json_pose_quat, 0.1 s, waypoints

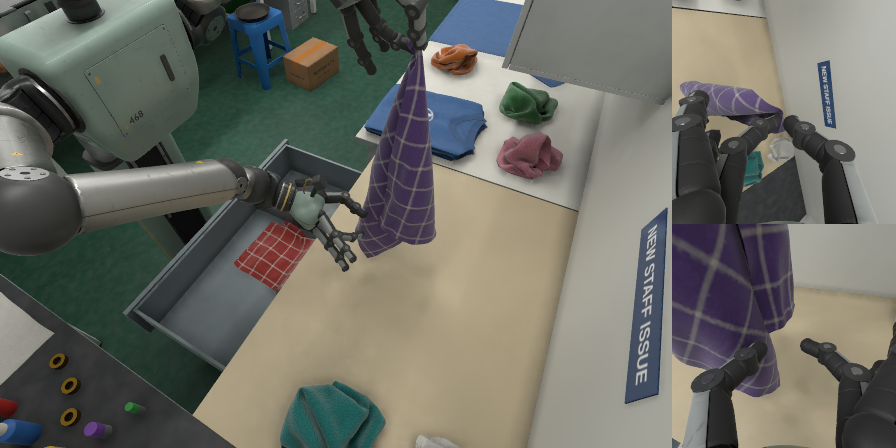R 630 18 979, 86 33 -39, 36 -93 1, 34, tips 0 -27 145, 23 102 129, 0 25 146, -23 99 132. L 674 81 1345, 63 22 -74, 77 -26 58, 0, tips 0 8 146, 23 -81 144, 0 -8 148, -23 -78 145. Base. Camera 835 -377 1592, -32 49 -81, 86 50 -4
{"right": {"position": [0.630, 0.018, 0.979], "rotation": [0.099, -0.820, -0.157, -0.542], "gripper": 0.034, "thumb": [0.000, -0.027, 0.145], "index": [0.023, 0.102, 0.129], "middle": [0.000, 0.025, 0.146], "ring": [-0.023, 0.099, 0.132]}, "left": {"position": [0.674, 0.081, 1.345], "rotation": [0.123, 0.720, 0.594, 0.335], "gripper": 0.000, "thumb": [0.000, 0.008, 0.146], "index": [0.023, -0.081, 0.144], "middle": [0.000, -0.008, 0.148], "ring": [-0.023, -0.078, 0.145]}, "base": [0.000, 0.000, 0.000]}

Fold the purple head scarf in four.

{"right": {"position": [0.636, 0.022, 0.970], "rotation": [0.098, -0.822, -0.158, -0.539], "gripper": 0.033, "thumb": [0.000, -0.026, 0.145], "middle": [0.000, 0.024, 0.146], "ring": [-0.023, 0.103, 0.128]}, "left": {"position": [0.674, 0.080, 1.345], "rotation": [0.127, 0.720, 0.595, 0.334], "thumb": [0.000, -0.019, 0.130], "middle": [0.000, 0.032, 0.121]}, "base": [0.000, 0.001, -0.001]}
